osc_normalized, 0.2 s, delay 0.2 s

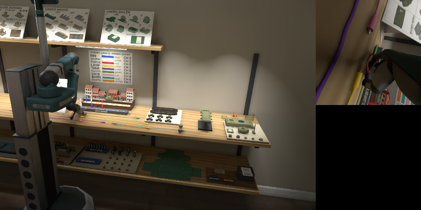R 76 439 6, 54 59 -60, -75 66 -4, 0, tips 16 36 106, 21 58 107, 6 44 64. Base. Camera 947 -1371 822, -12 93 -35, 99 15 4

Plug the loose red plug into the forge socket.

[0.052, 0.050, 0.208, -0.007, 0.157, -0.130, 1.00, -0.006, -0.045, 0.030, -0.007, 0.036, 0.028, 0.000, 0.006, -0.008, 0.000, 0.000, 0.000]
